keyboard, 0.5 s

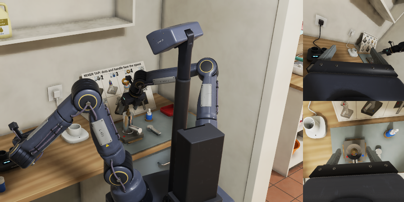R -88 859 1720, -28 89 36, 79 0 61, 80. L -439 753 1314, -10 7 99, 91 -40 12, 110. Base. Camera 1843, 2 42 91, 100 -4 0

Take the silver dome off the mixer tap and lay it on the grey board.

R> d1 f25
